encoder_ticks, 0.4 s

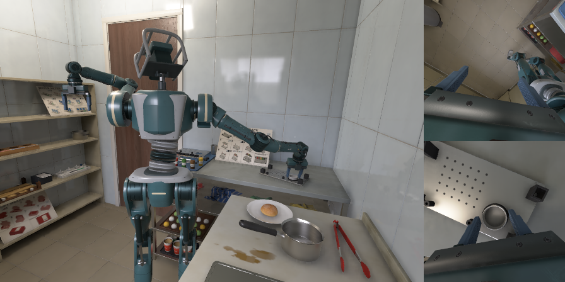R joints -26 56 54 42 71 -73 -63, 155 -787 39, 33 -5 -94, -16 -99 -1, 62. L joints 110 0 58 122 55 104 48, 154 472 425, 0 0 -100, 0 -100 0, 110. Torso joints 480. Base. Camera -1039 -165 519, 97 -8 -22, -8 -100 3
1756,2690,2668,2521,2851,1217,1332,62,3302,2052,2710,3437,2676,3227,2589,110,480,0,0,2048

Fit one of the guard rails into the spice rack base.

1664,2633,2729,2715,2841,1168,1418,62,3302,2052,2710,3437,2676,3227,2589,110,480,0,0,2048
